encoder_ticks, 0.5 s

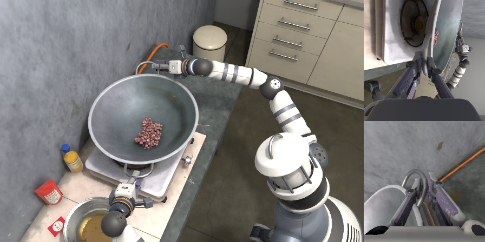R joints -38 135 -109 62 75 39 71, 729 -386 267, 90 -10 -42, -34 -77 -54, 13. L joints 133 36 94 59 140 71 -138, 579 102 271, 20 -82 -53, 19 -50 85, 10. Torso joints 355. Camera 260 477 1304, 21 -52 -83, -92 -39 0
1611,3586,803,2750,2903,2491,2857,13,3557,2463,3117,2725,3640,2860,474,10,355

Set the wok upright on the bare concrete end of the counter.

1691,3398,769,2855,2916,2510,2797,0,3567,2406,3115,2861,3616,2741,563,0,355
